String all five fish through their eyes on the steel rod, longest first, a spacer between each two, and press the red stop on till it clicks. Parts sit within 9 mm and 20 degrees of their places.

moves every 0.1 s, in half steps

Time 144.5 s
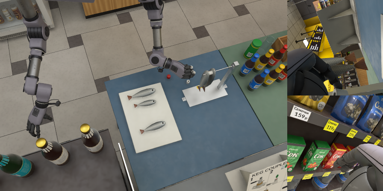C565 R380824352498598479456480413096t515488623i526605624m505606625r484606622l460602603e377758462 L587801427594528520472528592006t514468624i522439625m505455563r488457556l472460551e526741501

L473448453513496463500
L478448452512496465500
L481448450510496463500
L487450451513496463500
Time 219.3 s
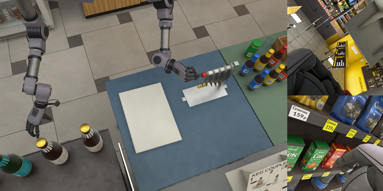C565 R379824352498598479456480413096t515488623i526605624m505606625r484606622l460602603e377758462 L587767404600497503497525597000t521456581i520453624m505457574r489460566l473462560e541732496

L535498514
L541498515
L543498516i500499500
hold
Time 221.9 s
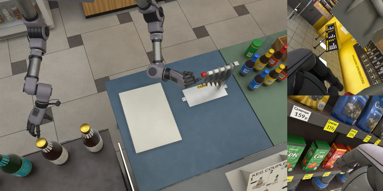C565 R380824352498598479456480413096t515488623i526605624m505606625r484606622l460602603e377758462 L584768402595487529474521594004t519463608i522430629m505457574r489460566l473462560e528746484

Lt496549515i503465495
Lt499529501
Lt500513498
hold
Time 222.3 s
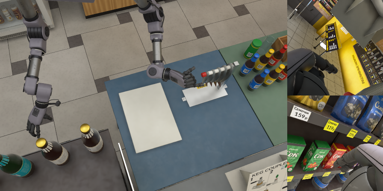C565 R380824352498598479456480413096t515488623i526605624m505606625r484606622l460602603e377758462 L584768402595487529474521594068t515511624i525399626m505457574r489460566l473462560e528746484

hold
hold
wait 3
L503500500t500493502i500501500
L506500501t500490502i500503500
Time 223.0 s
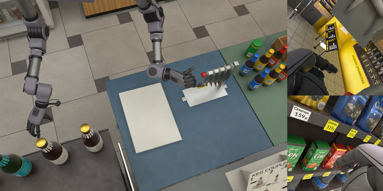C565 R380824352498598479456480413096t515488623i526605624m505606625r484606622l460602603e377758462 L584768402595487529474521594068t515511623i525399626m505457574r489460566l473462560e528746484

L506500501i500502500
L506500501t500495500i500499499
L505500504t499497499i500497498
L505500504t499497499i500496498
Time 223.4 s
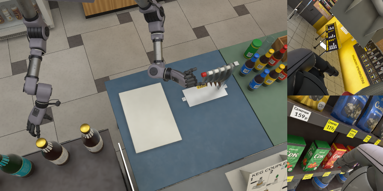C565 R380824352498598479456480413096t515488623i526605624m505606625r484606622l460602603e377758462 L585768402595487529474521594055t515502624i525406628m505457574r489460566l473462560e529745485

L507500503t500495500i501491498
L506500501t500494500
L506500501t500493500
L506502501502500499500t500494500
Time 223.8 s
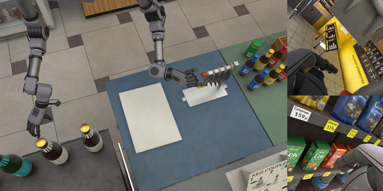C565 R380824352498598479456480413096t515488623i526605624m505606625r484606622l460602603e377758462 L586768402595487529474521594052t515495624i525399626m505457574r489460566l473462560e530745485

L507500503t500494500
L506500501t500495500
L506500501t500495500
L506500501t500496500
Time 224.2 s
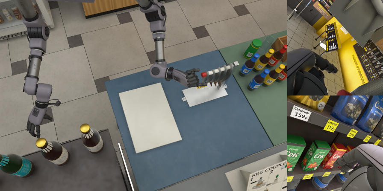C565 R380824352498598479456480413096t515488623i526605624m505606625r484606622l460602603e377758462 L588768403595486529474520594046t515489624i525399626m505457574r489460566l473462560e531744485

L507500503t500497500
L507500503t500497500
L506500501
L506500501t500498500
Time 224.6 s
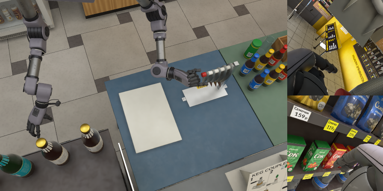C565 R380824352498598479456480413096t515488623i526605624m505606625r484606622l460602603e377758462 L589768403595486529474520594043t515486624i525399626m505457574r489460566l473462560e531744485

L506500501t500498500
L505500504
hold
hold
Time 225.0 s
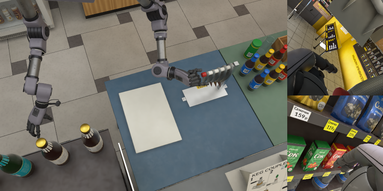C565 R380824352498598479456480413096t515488623i526605624m505606625r484606622l460602603e377758462 L590768404595486529474520594041t515484624i525399626m505457574r489460566l473462560e532743485

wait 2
Lt500501500i500502500r500500499
Lt500495500i499508502m500500498r500500498l500500498
Lt500501500i500500499m500499500r500500499l500500499
Lt500499500i500498498m500500501r500500501l500500501
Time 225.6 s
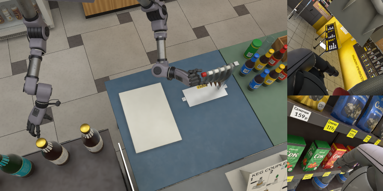C565 R380824352498598479456480413096t515488623i526605624m505606625r484606622l460602603e377758462 L590768404595486529474520594036t515482624i525405628m505456574r489460565l473462559e532743485

Lm500500501r500500501l500500501
L502500499499500498500i500497498
hold
L500500500t500499500i501496498
Li501491498
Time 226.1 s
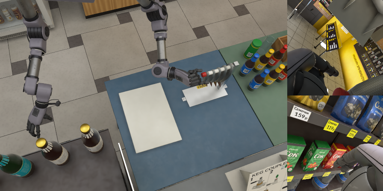C565 R380824352498598479456480413096t515488623i526605624m505606625r484606622l460602603e377758462 L590768404595486529474521594036t515483624i525406628m505456574r489460566l473462560e532743485

hold
hold
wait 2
Li500502501
Lt500493499i499510502m500500497r500500498l500500498
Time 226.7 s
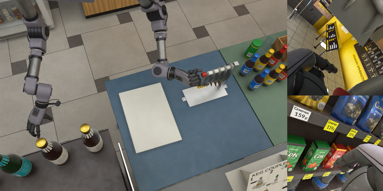C565 R380824352498598479456480413096t515488623i526605624m505606625r484606622l460602603e377758462 L590768404595486529474521594039t515482624i525399626m505456574r489460566l473462560e532743485

L499500498t500502500i500501500m500500499r500500501l500501500
L496500498t500501500i500501499m500500501r500500501l500500501
L493500497t500502501i500499499m500500502r500500501l500500501
L492500499t500501500i500502499m500500501
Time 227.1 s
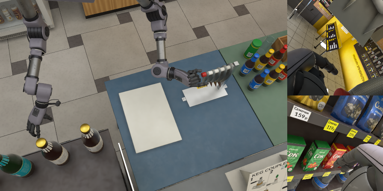C565 R380824352498598479456480413096t515488623i526605624m505606625r484606622l460602603e377758462 L590768403595486529474521594036t515481624i525403626m505457574r489460566l473463560e532744485

L493500497i500503499
Lt500499500i500503500
Lt500500501i500505500
Lt500500501i500506500
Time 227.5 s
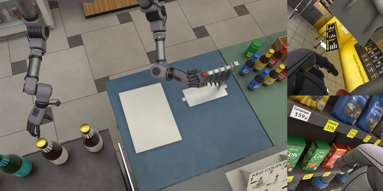C565 R380824352498598479456480413096t515488623i526605624m505606625r484606622l460602603e377758462 L588768403595486529474521594034t515481624i525407626m505456574r489460566l473462560e531744484

Lt499500500
Lt500500499i500505500
Li499506500
Lt500499500
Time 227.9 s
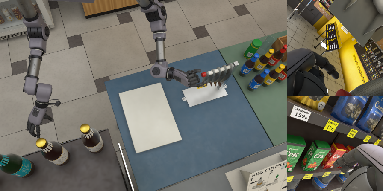C565 R380824352498598479456480413096t515488623i526605624m505606625r484606622l460602603e377758462 L588768403595486529474521594031t515481624i524415626m505456574r489460566l473462560e531744484

Li499505500
Lt500498500i499505500
Lt500497500i499505500
Lt500497500i499505500
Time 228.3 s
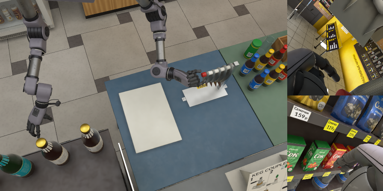C565 R380824352498598479456480413096t515488623i526605624m505606625r484606622l460602603e377758462 L588768403595486529474521594026t515479624i523421626m505456574r489460566l473462560e531744484

Lt500497500i499505500
Lt500497500i499505500
Lt500496500i499505500
Li500505500
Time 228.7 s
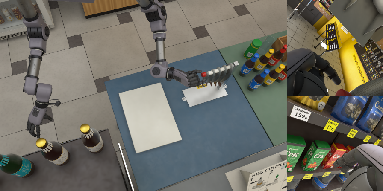C565 R380824352498598479456480413096t515488623i526605624m505606625r484606622l460602603e377758462 L589768403595486529474521594019t515476624i523427626m505456574r489460566l473462560e531744484

Lt500496500i500505500
Lt500496500i500505500
Lt500496500i500505500
Lt500501500i500505500
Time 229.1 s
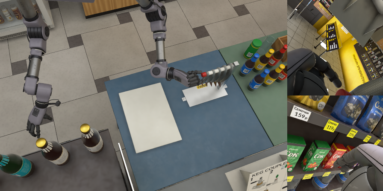C565 R380825352498598479456480413096t515488623i526605624m505606625r484606622l460602603e377758462 L588768403595486529474521594012t515472625i522433626m505456574r489460566l473462560e531744485

L500500500i499505500
Li499505500
Li499505500
Lt500501500i500495500
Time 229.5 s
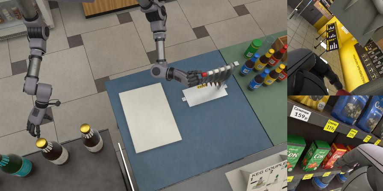C565 R380824352498598479456480413096t515488623i526605624m505606625r484606622l460602603e377758462 L588768403595486529474521594012t515474625i522438626m505456574r489460566l473462560e531744484

Lt500502500i501492499
Li501491499
Li500496500
hold
Li500501500
L501500502i500501500
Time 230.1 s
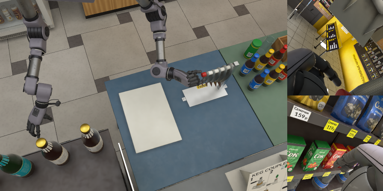C565 R380824352498598479456480413096t515488623i526605624m505606625r484606622l460602603e377758462 L588768403595486529474521594017t515476625i523430626m505456574r489460566l473462560e531744485

L504500502i500501500
L508500501
L508500501
L507500503
